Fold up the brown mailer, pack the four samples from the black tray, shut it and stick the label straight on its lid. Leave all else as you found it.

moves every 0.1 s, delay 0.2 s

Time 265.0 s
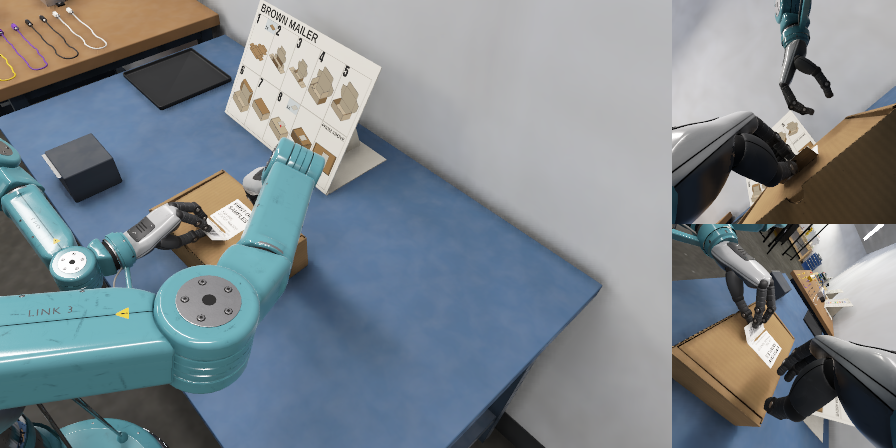C547 R468662405515598514434499576036t515521624i521573625m504573625e465605314 L435673408556564553454577456000t516461623i521450625m505449624e343645418

R475509524 L500498500
R472511525
R473513525e489504524
R478518522
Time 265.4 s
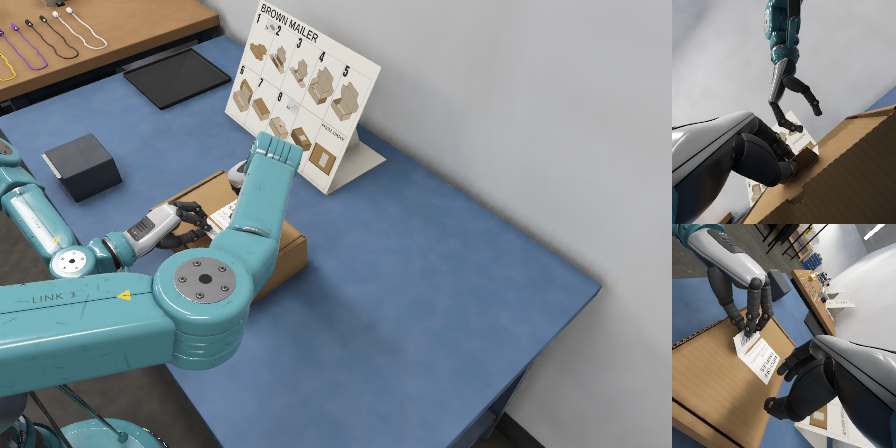C547 R458666415515598514434499575036t515521624i521573625m504573625e462607322 L435673408556564553454577456000t516461623i521450625m505449624e343644419

R484521517
R490521509
R495517504
R498510501
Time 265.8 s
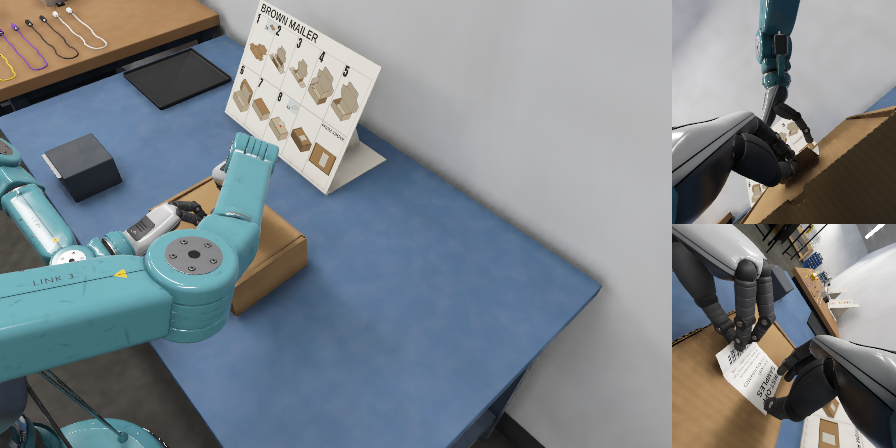C547 R451674422515598514434499575036t515521624i521573625m504573625e457611330 L435673408556564553454577456000t516461623i521450625m505449624e343645419

R500506500
hold
Ri500503501
Rt500501500i501504501
Lt501496499i500503499m500501500
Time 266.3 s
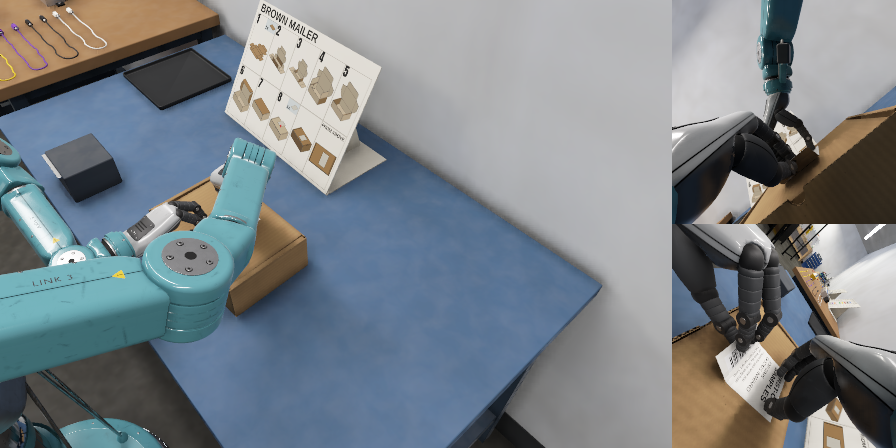C547 R450675423515598515434498576036t515520624i521570625m504573625e456612330 L435673408556564553454577456000t516461623i521450625m505449624e343645419

Ri501505501 Lt501500500i500501500m500501500
Ri500506501 Lt500501500i500499500m500499500
Lt500502500i500498500m500498500
Ri500507501 Lt500502500i500497500m500497500
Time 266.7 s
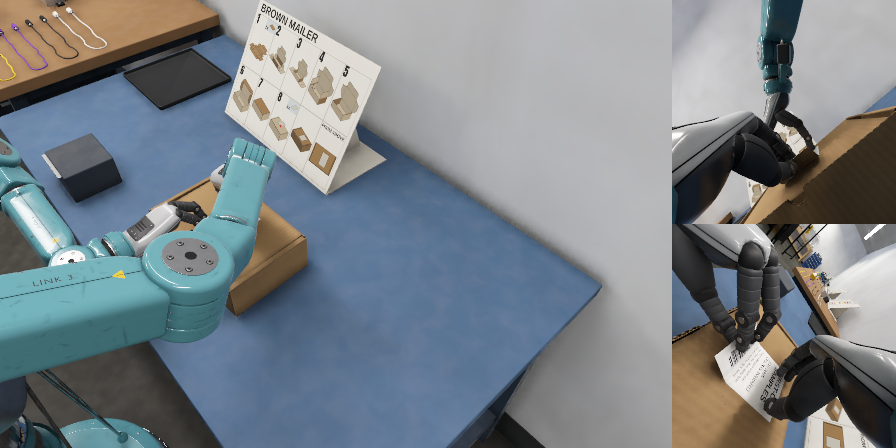C547 R451675423515598515435498576036t515520624i521570625m504573625e456612330 L435673408556564553454577456000t516463624i522450625m505449625e343645419

Lt500503500i500496500m500496500
Lt500510500i500486500m500489500
Ri501507501 Lt500513500m500488500
Ri501508501 Lt500513500i500490500m500491501
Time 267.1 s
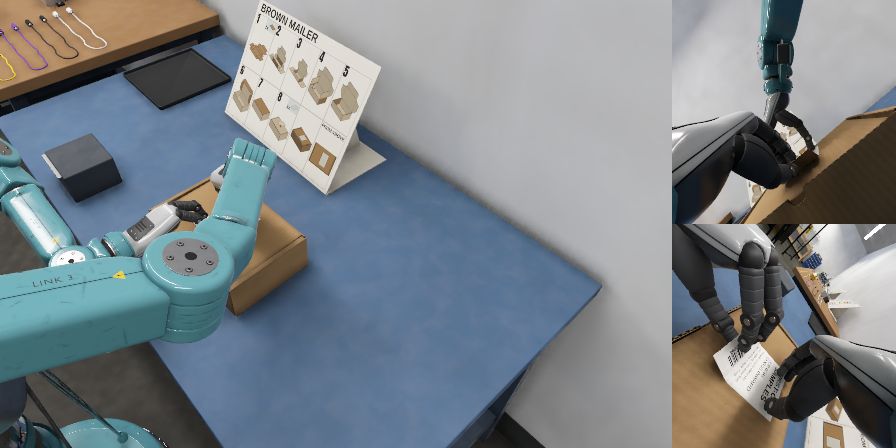C547 R451675423514598515434498575036t515521624i521571625m504573625e456612330 L435673408556564553454577456009t516468624i522444625m505443624e343645419

Lt499509500
Lt499508500
Ri500508501
L494500495499500501500t499507501
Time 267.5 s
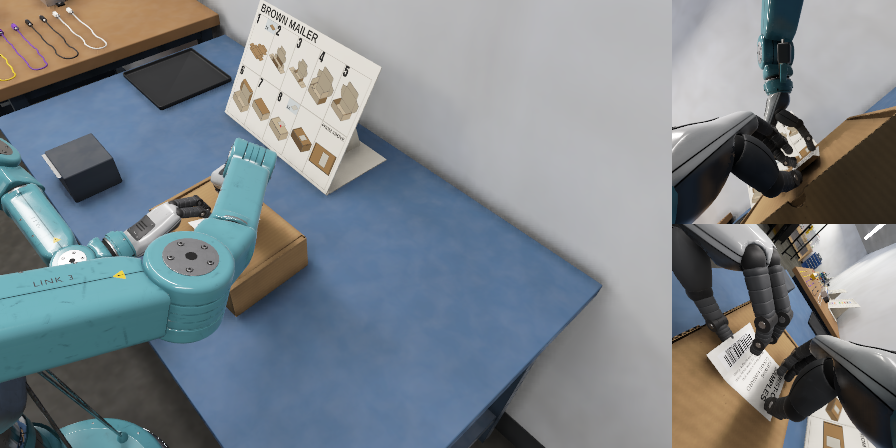C547 R451675423514598515435498576036t515521624i521571625m504573625e456612330 L436673408556564553454577456027t516476623i522434625m505434625e344644419

Rt499501501i500509502 L485499488499500502500
L474493487495500506500
Ri500504501 L465483494490501511500t498505501e480496519
R502504498t499499500 L463475508487502514500t499500500e475488531
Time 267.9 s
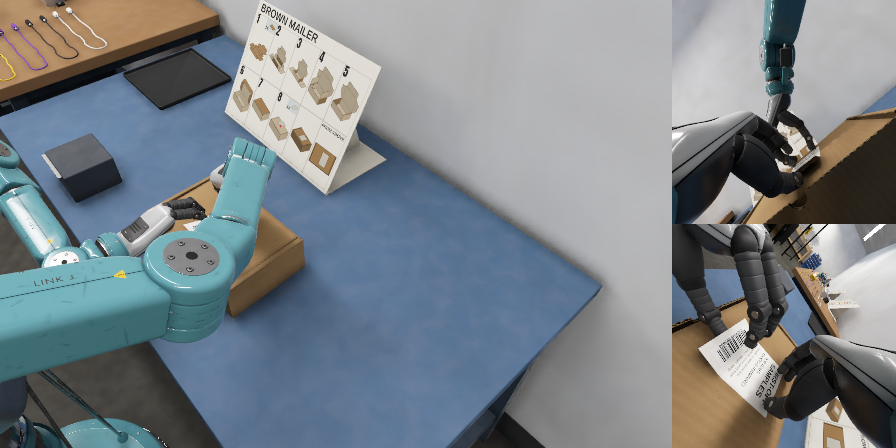C547 R450675423514598515434498575038t515522625i521578626m504573625e456612330 L430672405553567552452574454030t515479624i522434625m505434625e341646419

R501498498t500499499i501500500 L468473525488504514500t500494500e471480539
R495495494i500498500 L473474535490507513500t501492500e467473543
R486496487i500496499 L476475539491508512500e464466543
R484502484i500495499 L478477539492508511500t500496500e463462538
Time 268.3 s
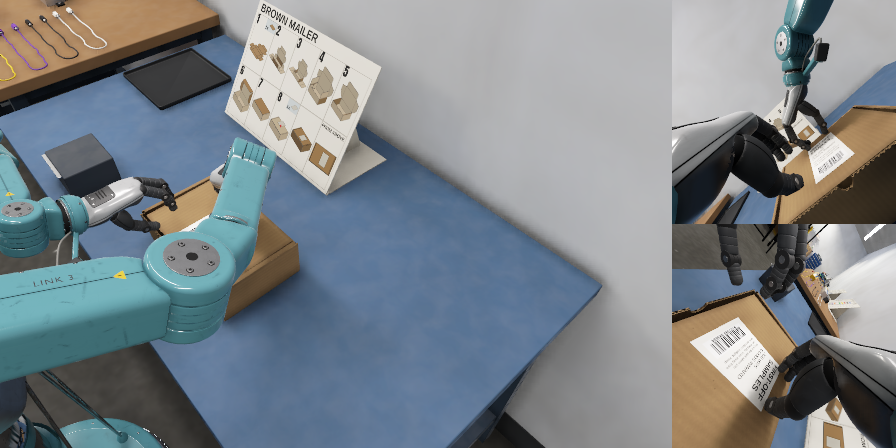C547 R450674422514598514434498575039t515521624i522578626m504573625e457611329 L416662412542584536436555446027t515477625i522434625m505434625e329638435

R490508490i500496499 L481478537492508510500e464461532
R497511496 L484482531493507509500
L487486525495506507500
R501503498 L492491516497504504500
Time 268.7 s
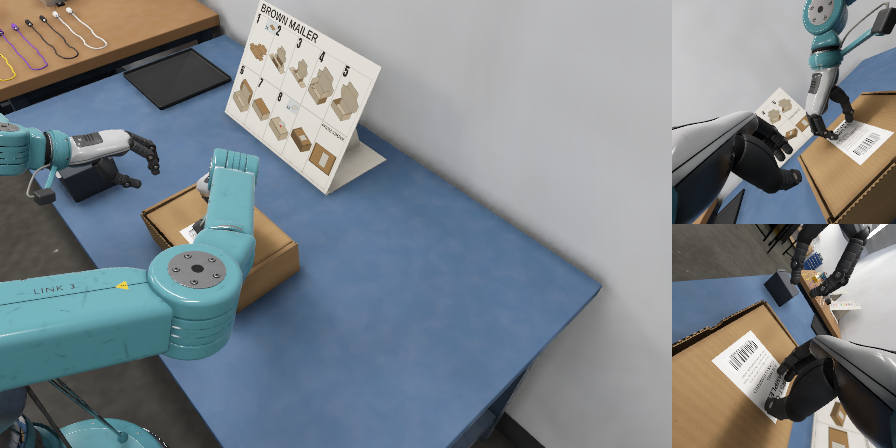C547 R445675418515598515434498576037t515521624i521573625m504573625e459611325 L407653427532592522423539449024t515473625i522434625m505434625e314623448

R500497498t501502500i500499500m500499500 L497496507498501502500
R495494494t501506500i500497500m500498500
R487495487t501507499i500496500
R484501485t500498500i500501500m500501500 L500500500
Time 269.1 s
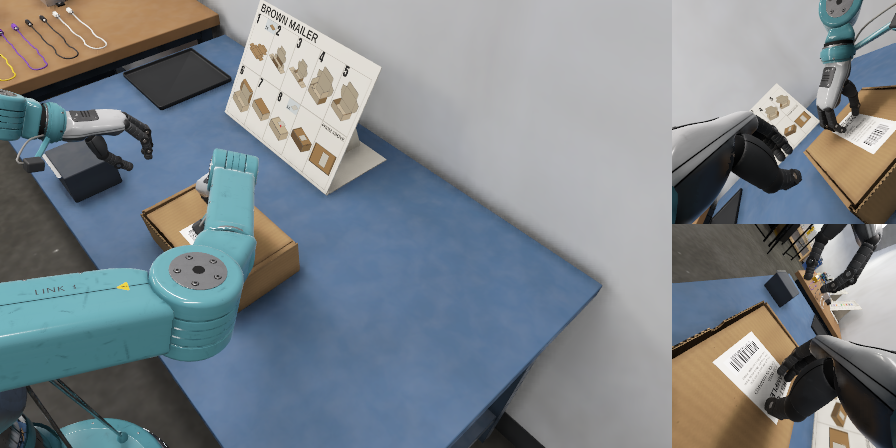C547 R444674416515598514434499576033t515523624i521572625m504572625e460611324 L405651431529594518420534451024t515473625i522434625m505434625e310618451

R490509491e502501494
R497511497e500502499
hold
R500503498i500502501
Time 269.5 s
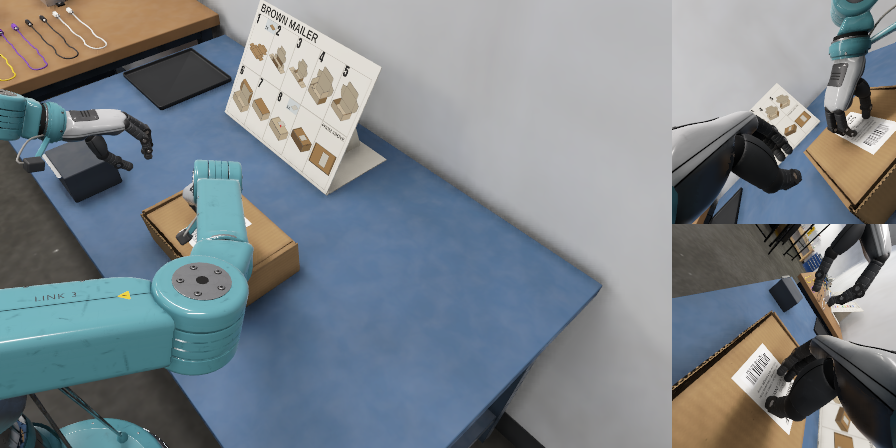C547 R440676412515598515435498576034t515522624i521571625m504573625e461610321 L405651431529594518420534450024t515473625i522434625m505434625e310618451

R500497498t500498501i500503501
R495494494
R487494488
R485501486i500499500
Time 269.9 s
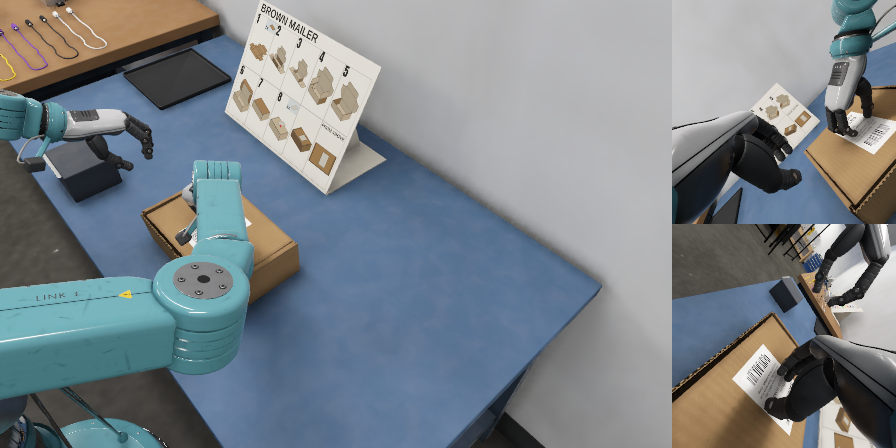C547 R438674411515598514434499576038t515520625i521573625m504573625e462609320 L405651431529594518420534450024t515473625i522434625m505434625e310618451

R491509491t501501500i500499500
R497511497
R499507500
hold
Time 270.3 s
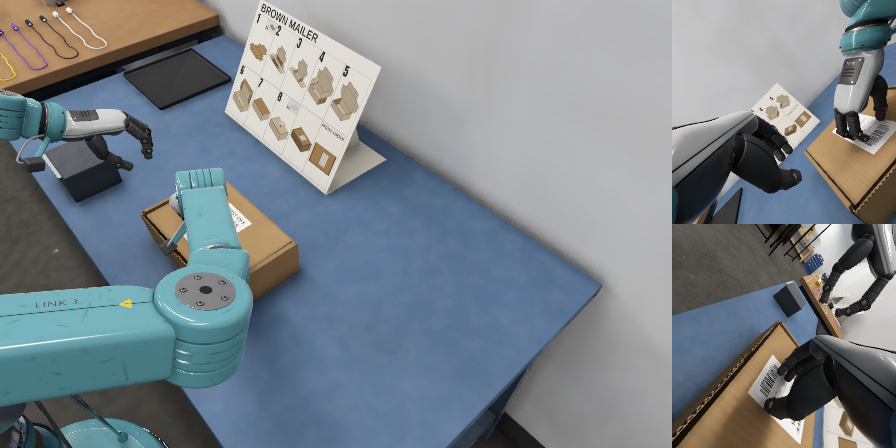C547 R435676408515598515435499576037t515520625i521572625m504573625e463610317 L405651431529594518420534450024t515473625i522434625m505434625e310618451

hold
R500493499t501499499i501504500m500502500
R502478497500501500500t501493499i501511500m500508500
R508463489501506502500t500487500i501515500m500513500e511479483
R515460477501511504500t500483500i500516500m500516500
